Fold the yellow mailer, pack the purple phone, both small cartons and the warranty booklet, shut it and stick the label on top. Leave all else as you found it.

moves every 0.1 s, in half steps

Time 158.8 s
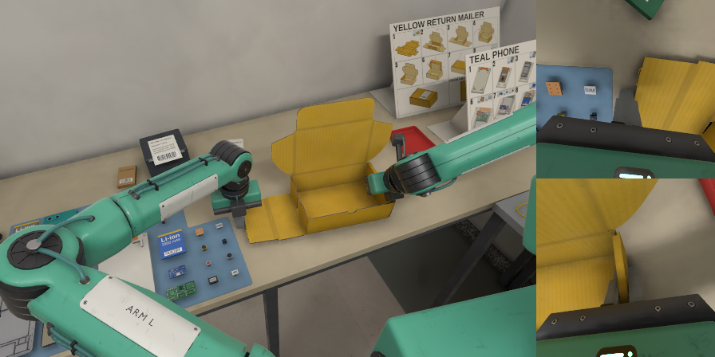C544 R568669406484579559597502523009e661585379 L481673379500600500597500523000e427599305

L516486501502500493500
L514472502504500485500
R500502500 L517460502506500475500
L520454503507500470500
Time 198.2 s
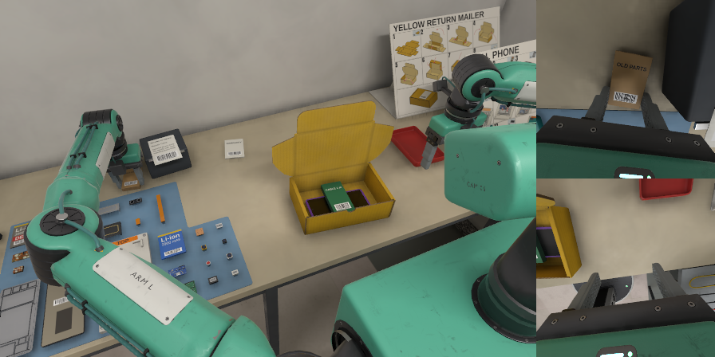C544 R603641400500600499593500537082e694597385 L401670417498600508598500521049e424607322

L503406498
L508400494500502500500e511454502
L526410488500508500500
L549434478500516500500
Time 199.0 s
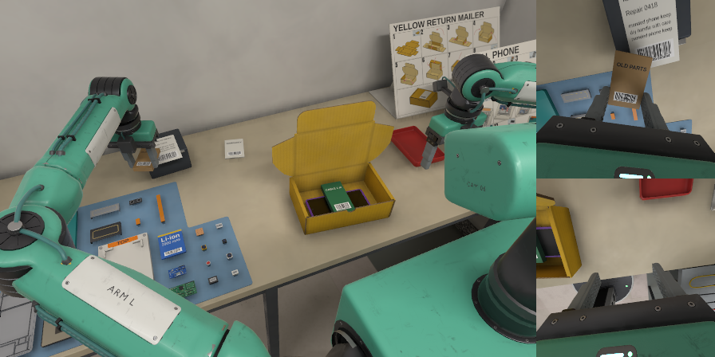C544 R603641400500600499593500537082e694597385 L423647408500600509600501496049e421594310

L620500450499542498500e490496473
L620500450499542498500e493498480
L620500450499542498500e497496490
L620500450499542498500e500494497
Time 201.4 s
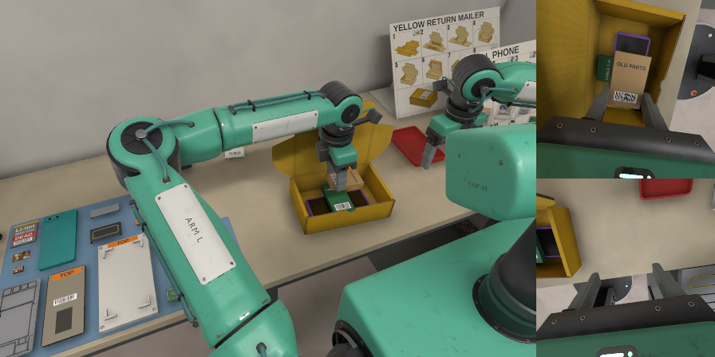C544 R603641400500600500593500537082e694597386 L540648392509600502523500403049e454585347

L500514497
L499544498
L497564500
L499566498
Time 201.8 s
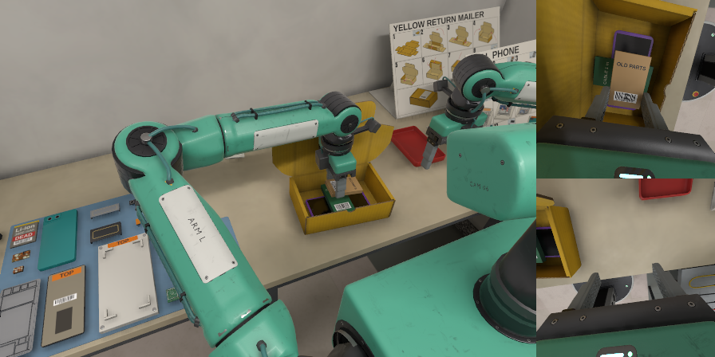C544 R603641400500600499593500537082e694597386 L540655392508600502523500403049e454590348

L498556497500498500500e499526508
L500540497e503516508
L500524497500500500510
hold
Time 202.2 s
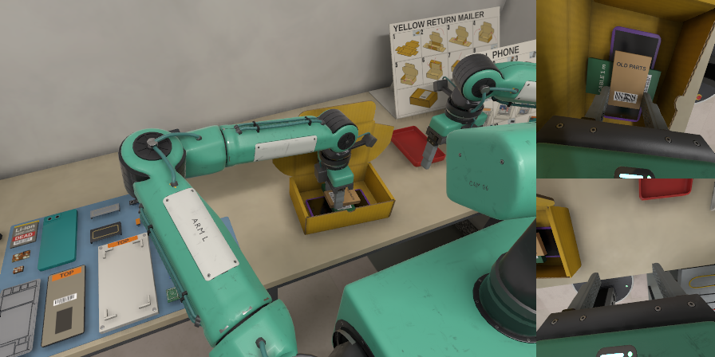C544 R603641400500600500593500537082e694597386 L541664392509600502524500403050e454593350

L498506497500500500508
L499496498
L499492498
L499494498
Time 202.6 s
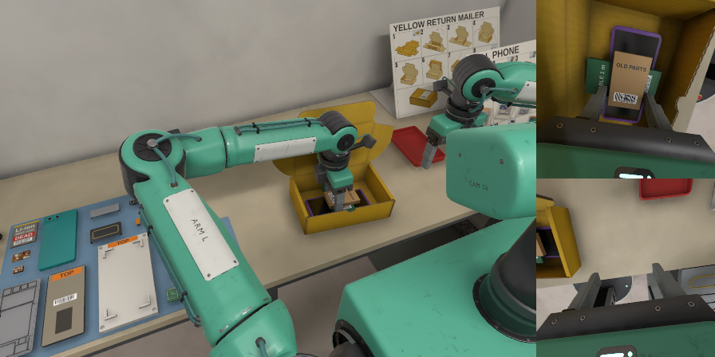C544 R603641400500600499593500537082e694597386 L541665392509600502524500403058e454594350

hold
hold
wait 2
L499464496
L495428494
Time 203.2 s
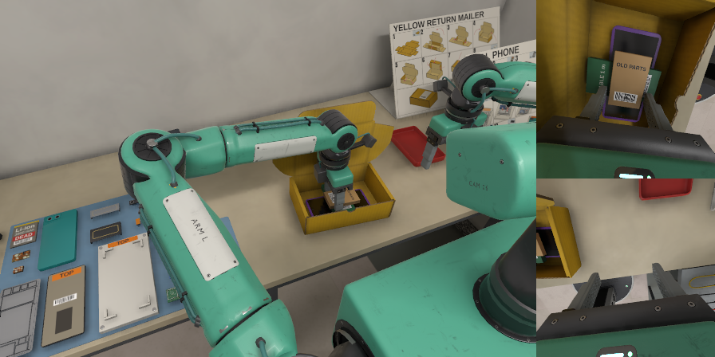C544 R603641400500600499593500537082e694597386 L540663392509600502524500403058e454593349

L485406484501494502500e488452474
L469410468498484501504e476448461
L444418449498472501500e453454440
L419434439498462501500e434464422
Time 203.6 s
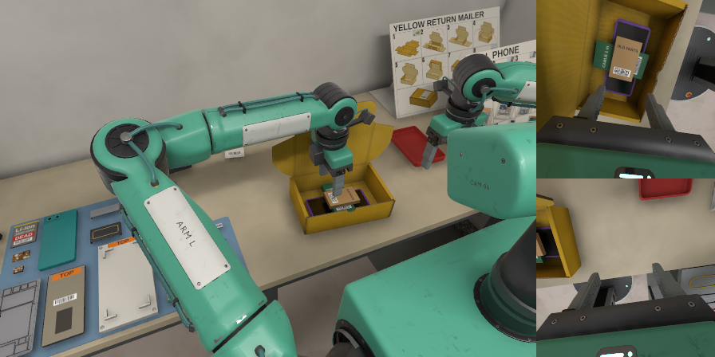C544 R603641400500600499593500537082e694597386 L534644386508600503534500406062e448583341

L396458451500458503500e426480415
L380476473498458501505e428496414
L371490492497458502500e431510419
L367496503497456502500e439516423
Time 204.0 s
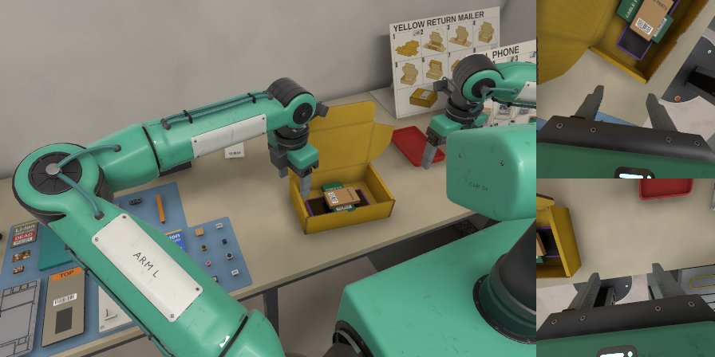C544 R603641400500600499593500537082e694597385 L511638380506600504561500420067e433581323

L369500509497458502500e451516432
L375502517497458502505
L392502533498460504500
L411506552500460503500
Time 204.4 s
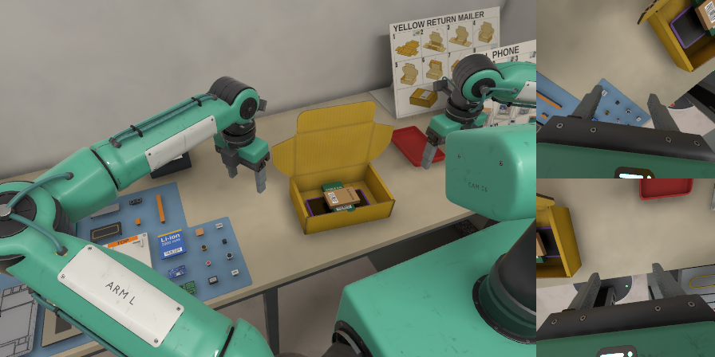C544 R603641399500600500593500537082e694597385 L485638384503600503582499442072e425584311

L433510573500462503500
L452512589498464501503e526502551
L472512609498464501500e544498575
L484514622498464501500e557504592
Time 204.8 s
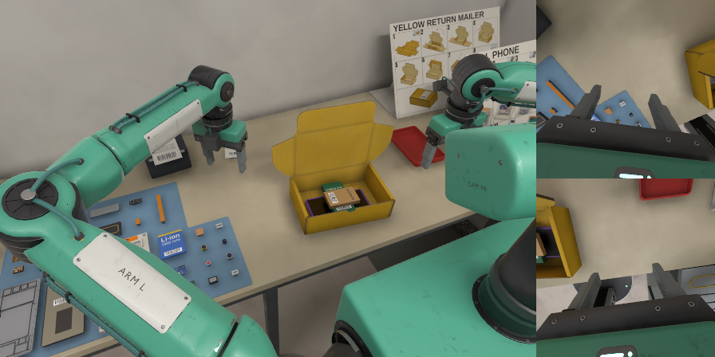C544 R603641400500600500593500537082e694597386 L475640399502600502593499463075e429585319

L493516630500466503500e570512603
L494516632500468503503e581520607
L497516632500466503500e593526607
L496518628500466500500e604530605
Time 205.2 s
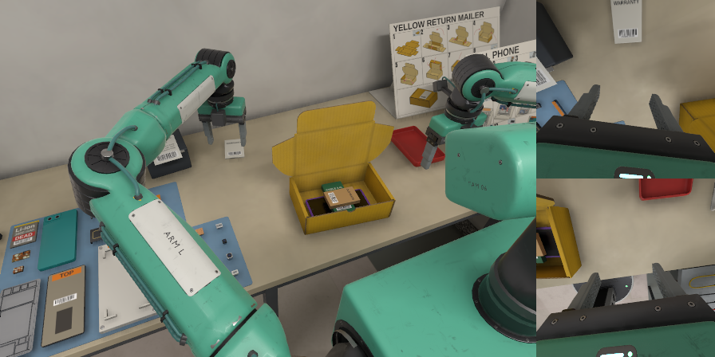C544 R603641400500600500593500537082e694597386 L472644429501600500600499490078e444589340

L499514608501472502500
L499510588501478502500
L499508578501482502500
L501508557503486500503
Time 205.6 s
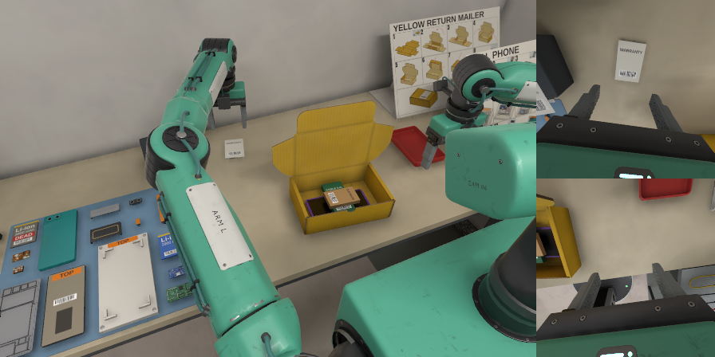C544 R603641400500600500593500537082e694597385 L471647450501600499600499508078e466596357

L503504528
hold
L499498496501500502500
hold
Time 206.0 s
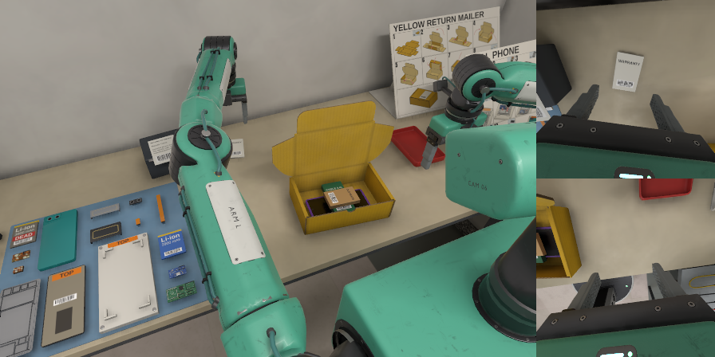C544 R603641400500600500593500537082e694597385 L471648454500600500599500512081e471598360

hold
hold
hold
hold
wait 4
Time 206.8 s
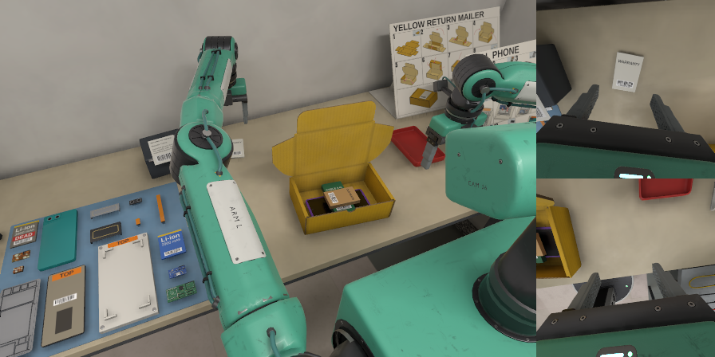C544 R603641400500600499593500537082e694597385 L471648454500600500599500512081e471598360

L502528496
L503558498
L502576499
L499570498
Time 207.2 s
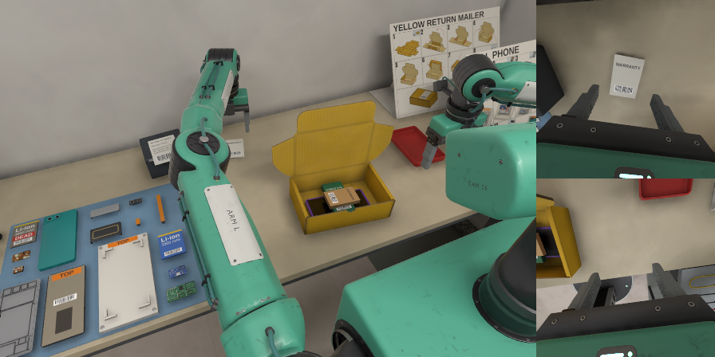C544 R603641400500600499593500537082e694597385 L472658454500600500599500512081e470603361

L500566497e501530504
L499558496
L500546497
L498534497
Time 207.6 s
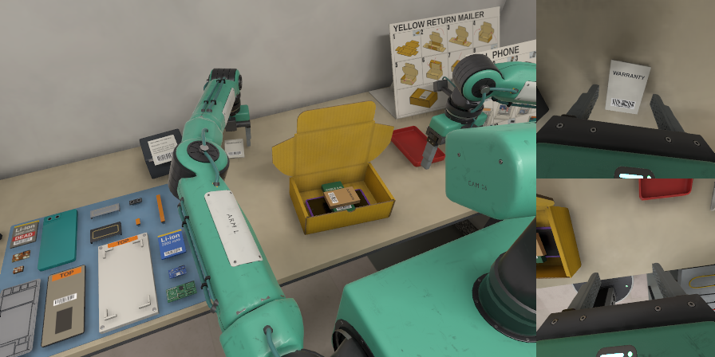C544 R603641400500600499593500537082e694597385 L472670454500600500599500512081e468608361

L499518496
hold
hold
L500498497500500500484
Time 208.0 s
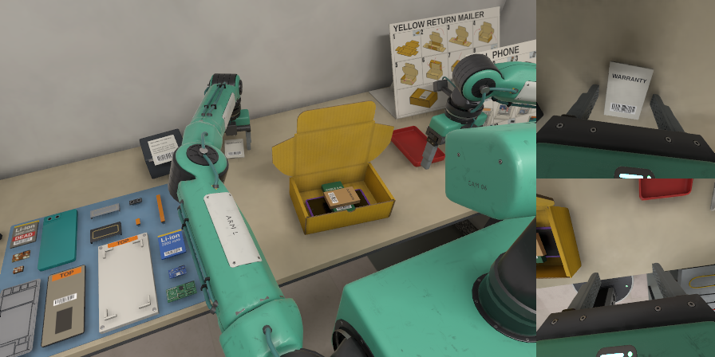C544 R603641400500600499593500537082e694597385 L472673454500600500599500512081e468609361

hold
hold
hold
L498496497500500500484
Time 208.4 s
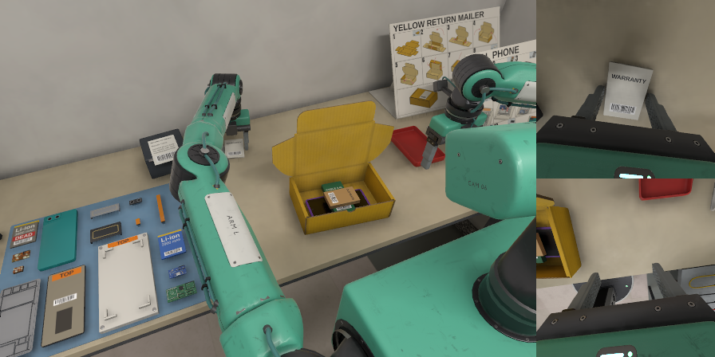C544 R603641400500600499593500537082e694597385 L472673454500600500599500512065e468610361

hold
L500498497
hold
hold
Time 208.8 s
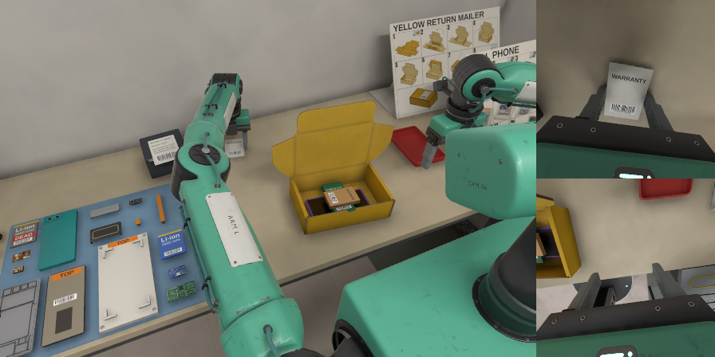C544 R603641400500600499593500537082e694597385 L472673454500600499599500512059e469610361

hold
L499468496
L499436496
L498408494
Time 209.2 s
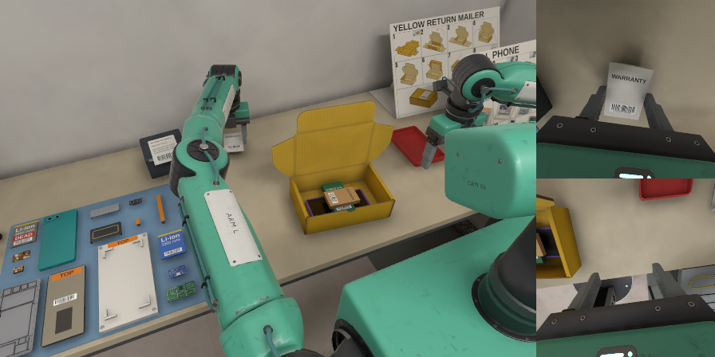C544 R603641400500600499593500537082e694597385 L472665454500600500599500512059e469607361

L499402488500502500500
L499412468502508499500e474444479
L498436441500516500500
L494464412500526500500
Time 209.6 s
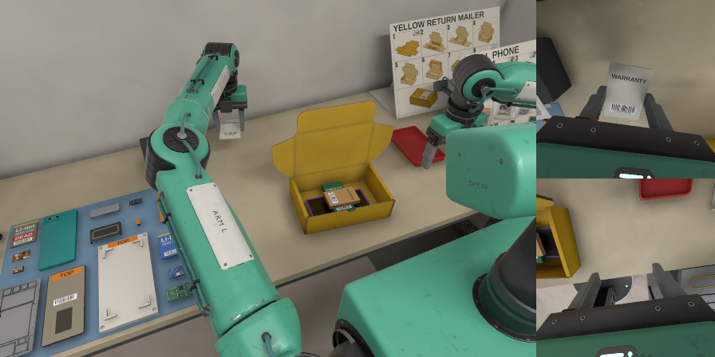C544 R603641400500600499593500537082e694597385 L472649446499600500600501504059e462595355

L494486389499532498500
L495498374499536498500e394476409
L497500370499538498500e407484410
L504500372497538500500e422490413
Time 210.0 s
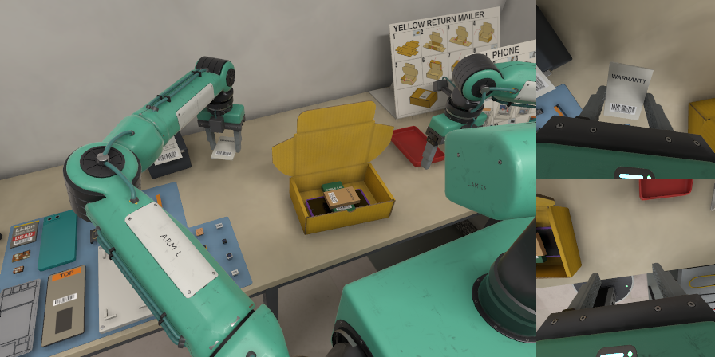C544 R603641400500600499593500537082e694597385 L471648421500600501598501478059e440589336

L509502373497540500500e433494418
L523502378497540500500e446496425
L537502382499540498500e456500435
L553502390497538500500e470500450
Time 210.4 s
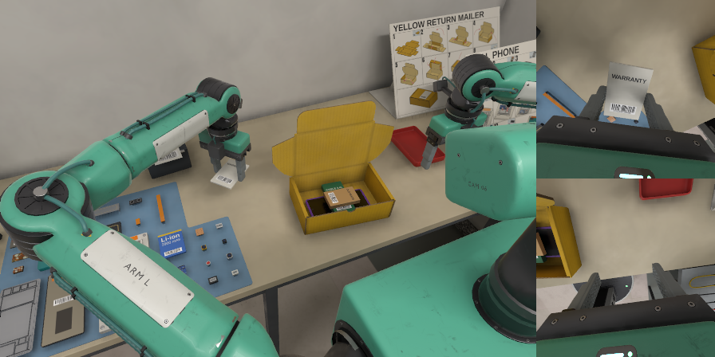C544 R603641400500600499593500537082e694597385 L477648397500600501587501451059e428588320

L565500393497538500500e480496463
L577500399497540500500e488498477
L585500406499540498500e497492490
L590502420499538498500
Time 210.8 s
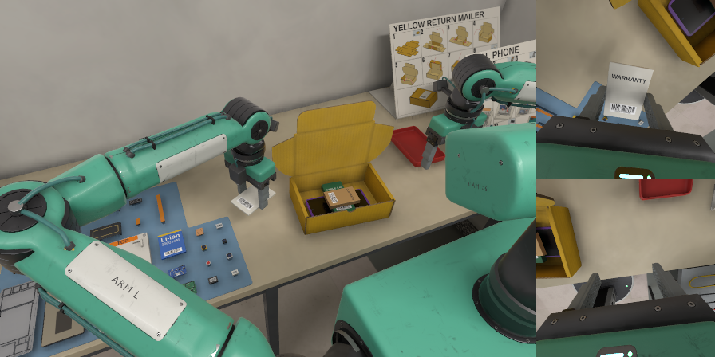C544 R603641400500600499593500537082e694597385 L493648377500600501571501429059e425586314

L591500439499536498500
L594500465497534500500
L596500488500534500500e549484566
L600498517500532500500e563484580
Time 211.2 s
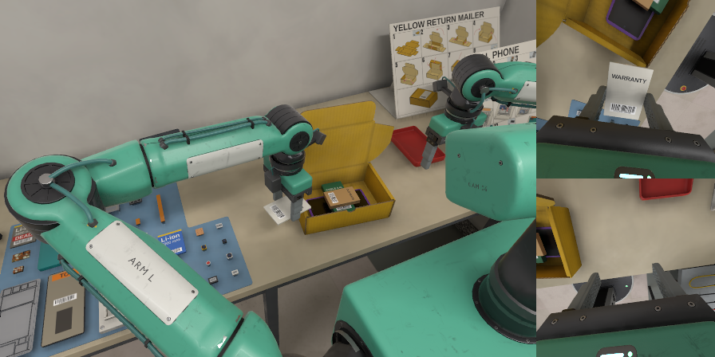C544 R603641400500600499593500537082e694597386 L512648372499600500551500414059e432583323

L600496537500528500500e573490587
L603498557499528498500e584498592
L602498569500526497500e591504587
L604496575502526499500e595508583
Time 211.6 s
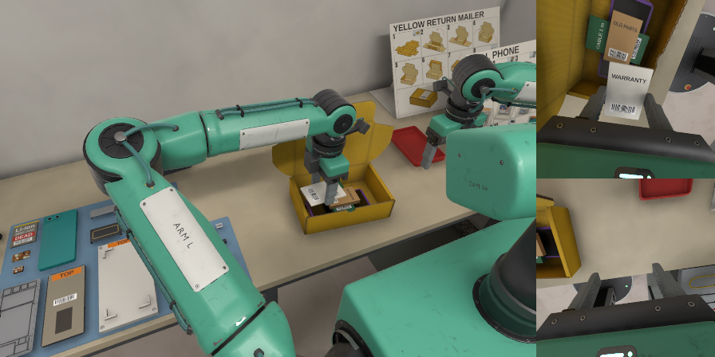C544 R603641400500600499593500537082e694597386 L533648384500600499533499406059e449582341

L599496571502526499500e595510573
L565498546502518499500
L523500518
hold
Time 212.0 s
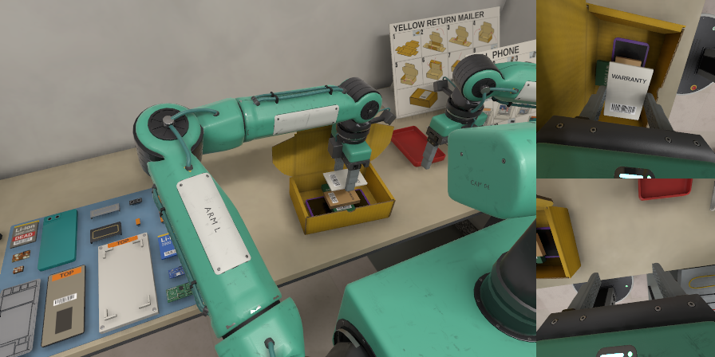C544 R603641400500600499593500537082e694597386 L545648393500600499523499403059e462583351

hold
L500498497
L502498499
L500498500
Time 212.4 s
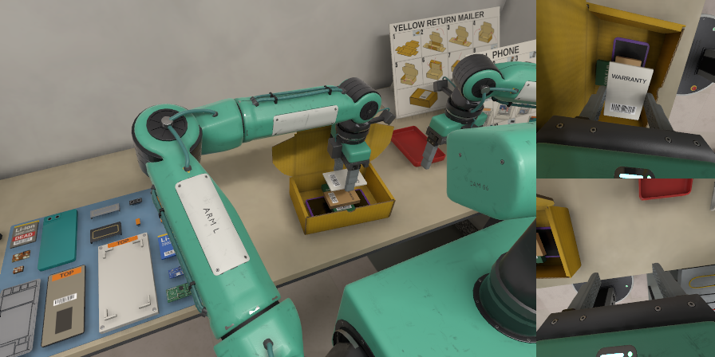C544 R603641400500600499593500537082e694597385 L545648393500600500524500403059e462583351

L500498500
hold
hold
hold
L498524497
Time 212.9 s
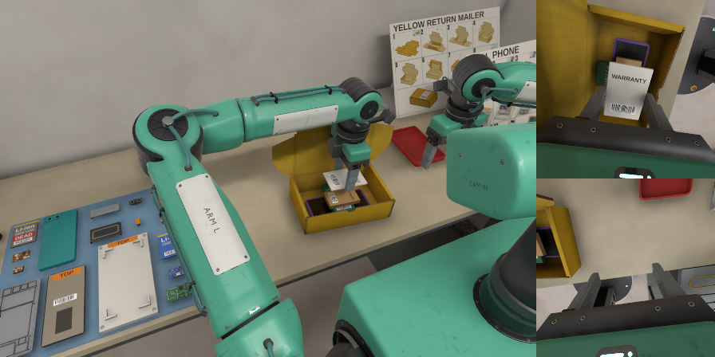C544 R603641400500600499593500537082e694597386 L545648393500600500524500403059e463583351

L498552497
L498562497
L499554498e500526510
L499540498e503516508
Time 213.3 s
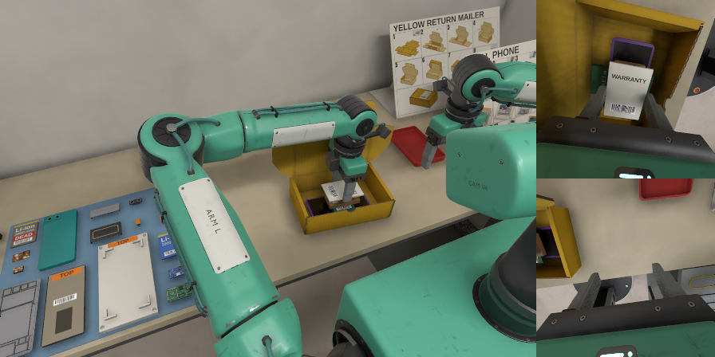C544 R603641400500600499593500537082e694597386 L545659393500600499524499403059e462589353

L499528498501500502510
L499512498
L499504498500500500508
L498496497
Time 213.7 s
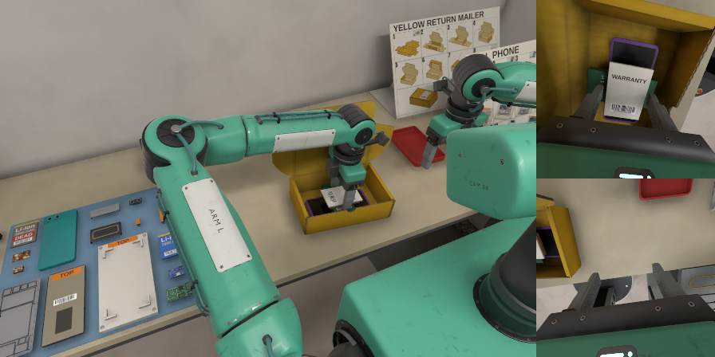C544 R603641400500600499593500537082e694597386 L545663393500600500524500403068e463590354

L498494497
L499494498
hold
hold
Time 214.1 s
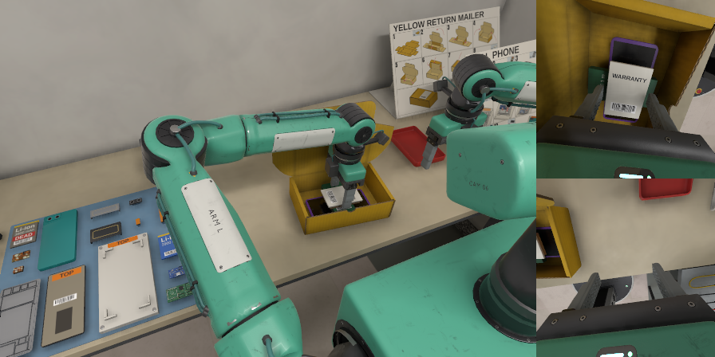C544 R603641400500600499593500537082e694597386 L545662393500600499524500403068e463590354

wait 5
L496498495
hold
hold
hold
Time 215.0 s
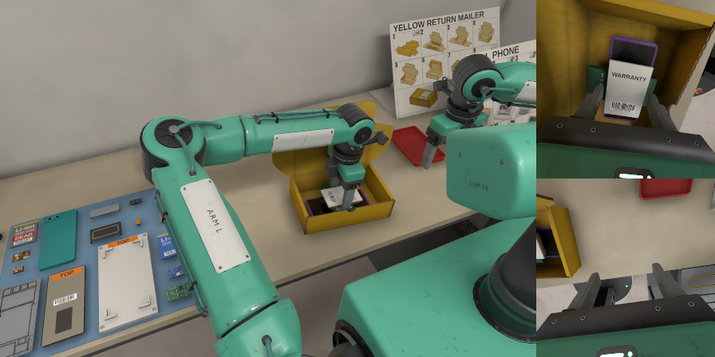C544 R603641400500600499593500537082e694597386 L544662393500600500524500403068e462590354

R486452518500520500489 L500466497
R473406540500540500478 L496434495502500499497
R463384548500548500500e450440523 L483410488502498496500
R462390546500550500489e447438520 L465408476502496493496
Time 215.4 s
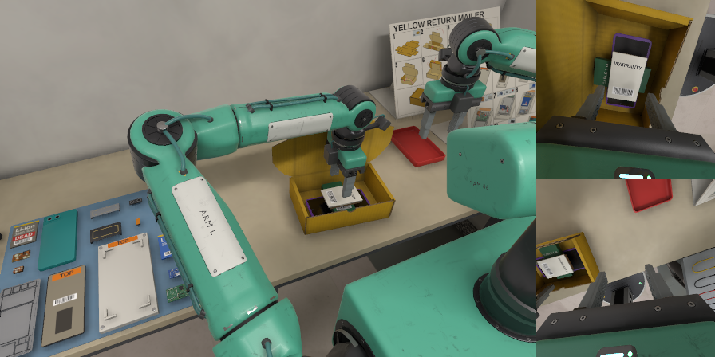C544 R598623408500600499599500511050e688589389 L542649392501600500524500403061e460585351

R455398546502550499500e440438520 L445406464503492490500
R445410547502548499491e431440522 L432408456503490488496
R430428543502546499500e422444523 L426416461503490488500
R418442541500546500492e412448526 L424420472503490488496
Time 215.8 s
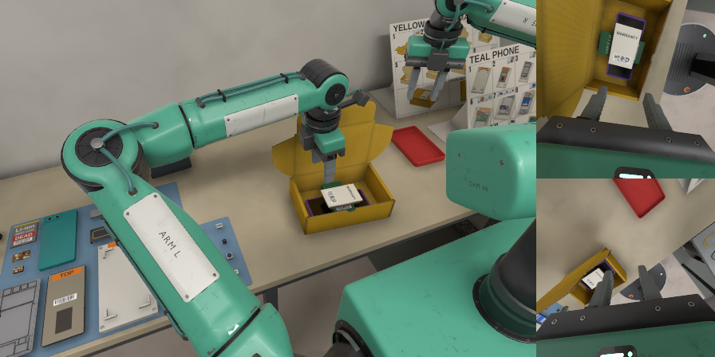C544 R585606418500600499597499476032e674577393 L528630384510599504531501405053e445579336

R404462539501544502500e402454526 L424430492503490488500
R393476541503542500492e392460526 L422438513503492488496
R383486538502542499500e381466525 L420448540503492488500
R379492536501542502492e377472520 L420456560504490489497
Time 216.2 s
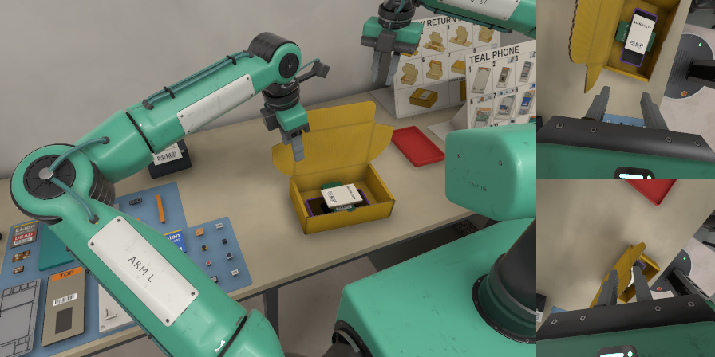C544 R562601426501600499585499447016e652568398 L512618389519598507537500407046e435580325

R376496535501542502500e374480515 L421464575504490489500e487514492
R378496537503540500493e368486511 L423470583506492491497e496514505
R378494537503540500500e364492505 L420472590506492491500e504514515
R379494536503540500493e358500497 L421472592507492490497e510514523
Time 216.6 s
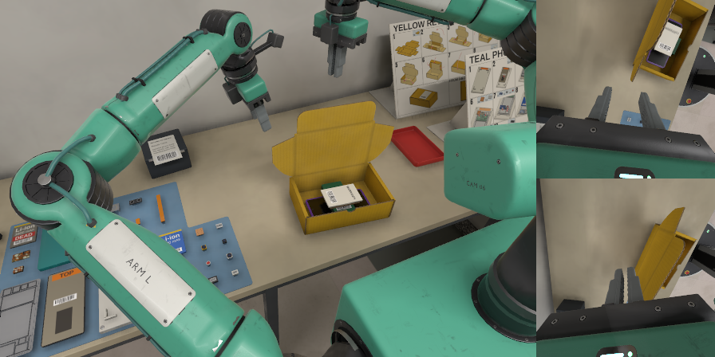C544 R537600435501600499566499425000e625564400 L495612407525596511543499410040e433583325

R376496535501542502500e349510489 L423470593507490490500e517510530
R385496534501538502500 L428472587506490491500e522508533
R428498521501524502500 L455482554504494495500
R476498505503510500500 L487494520
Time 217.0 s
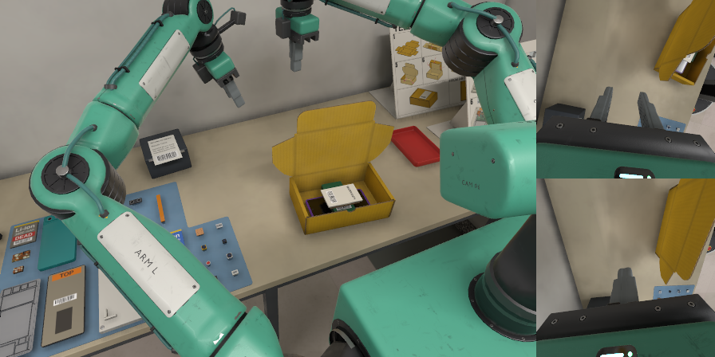C544 R517600440501600499547499412000e598566397 L482608422531594515547499412040e436584330

L506496501
hold
hold
R500502500
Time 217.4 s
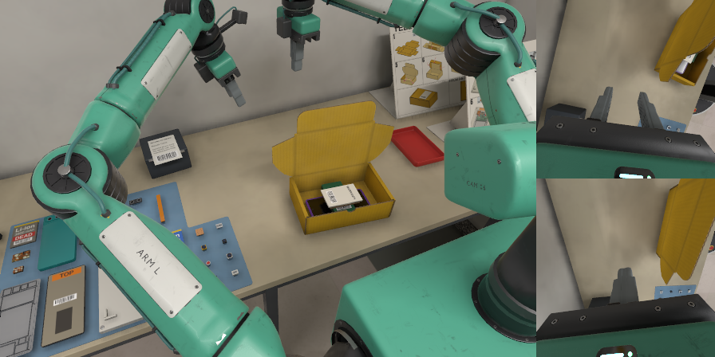C544 R518599440500600500547500412000e598566396 L483608422530594516547500412040e437584330

R501502502 L503500500
R503502500 L506500501
R504502499
hold
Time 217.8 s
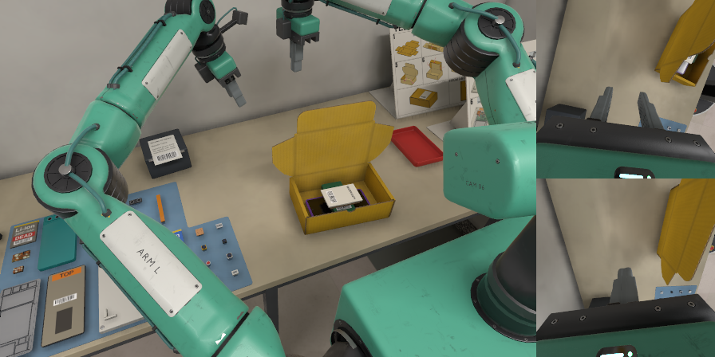C544 R517600441500600500547500412000e598566397 L483608422530594516547500412040e437584330

hold
hold
B499501498
B491506491
B480515479
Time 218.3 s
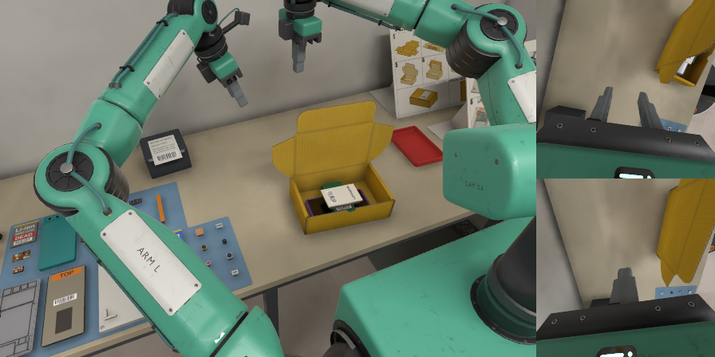C544 R520601440501600500546499411000e599566395 L485609422530594515546499411040e437584330

B468525466
B460533456
B454537451
B454537450
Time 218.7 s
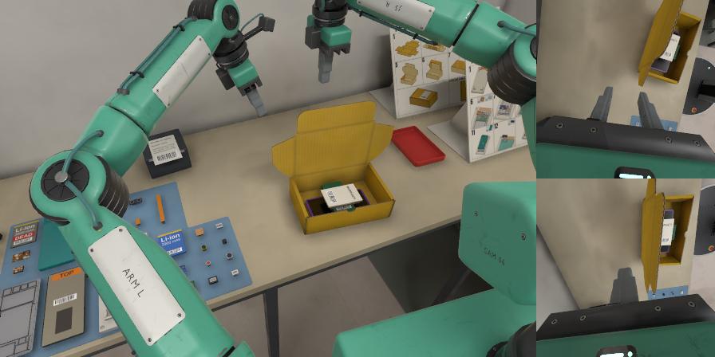C544 R532600426500600500536500407000e607566372 L496608412532594512536500407040e438584326

B458534454
B464529461
B473521471
B487510485
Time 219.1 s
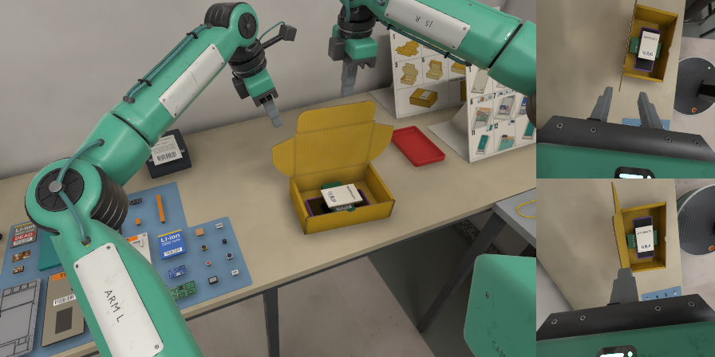C544 R543600410501600500524500403000e611566350 L505608401533594508524500403040e438584323

hold
hold
hold
hold
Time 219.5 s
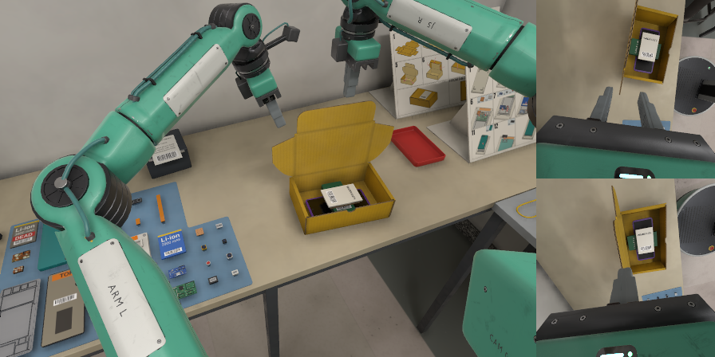C544 R544601411500600500524500403000e611566348 L506609402533594508524499403040e439584324

hold
hold
hold
hold
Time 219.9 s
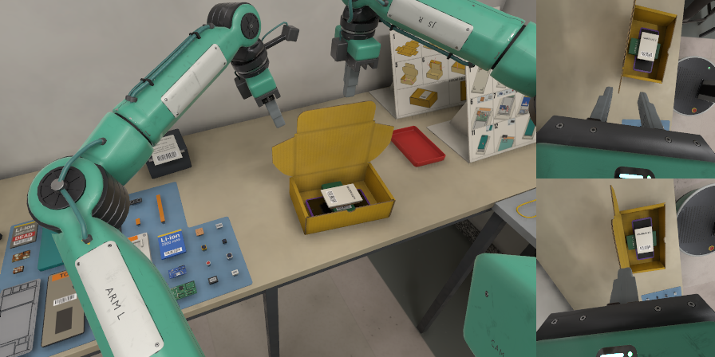C544 R544600411500600500524500403000e611566348 L506608402533594508524500403040e438584323

hold
hold
L506534501
L509566506500502500500
L508558504500502500500
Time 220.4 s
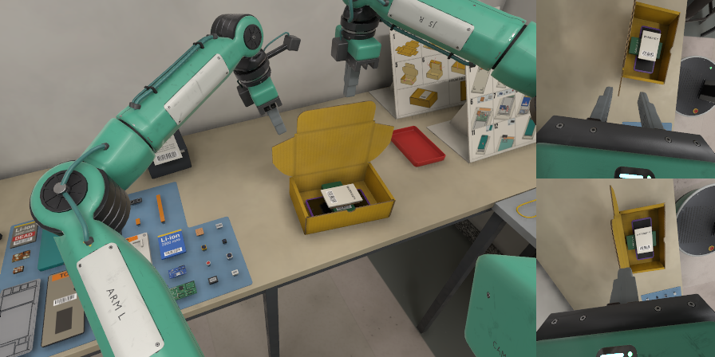C544 R544600410500600500524500403000e611566348 L507615402533594508524500403040e438588324

hold
L502498496
hold
hold
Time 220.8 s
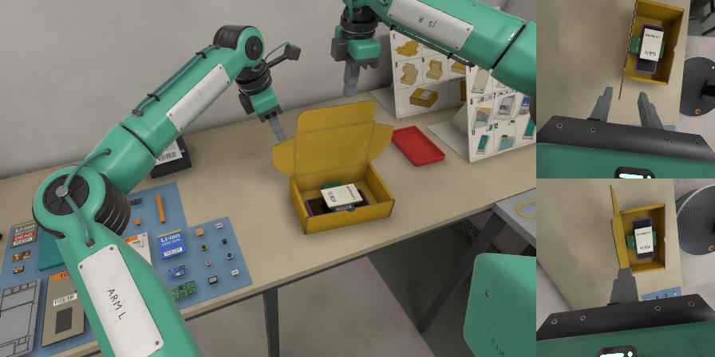C544 R544600410500600500524500403000e611566348 L507618402533594508523500403040e437589324

hold
L503498498
L503496498
hold
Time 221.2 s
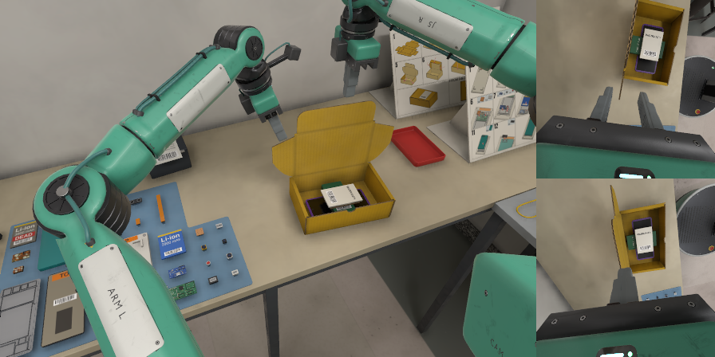C544 R544600411500600500524500403000e611566348 L507618402533594508523500403040e437589324

hold
hold
R500514507500502500500
R498526514
R498528511501502502500
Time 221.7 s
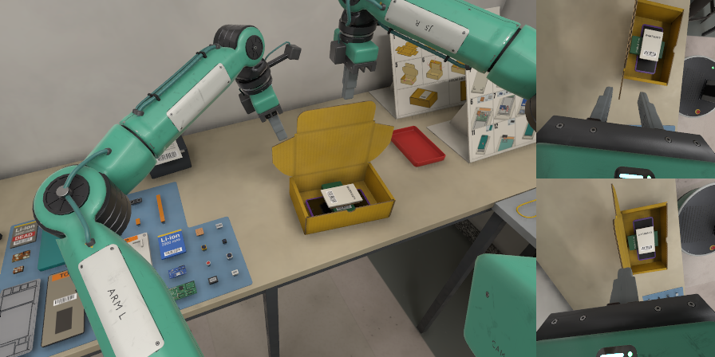C544 R544603412501600500523500403000e610568349 L507618402533594508523500403040e437589324

R500520503501502502500
R503516498
R504516495
R506510488
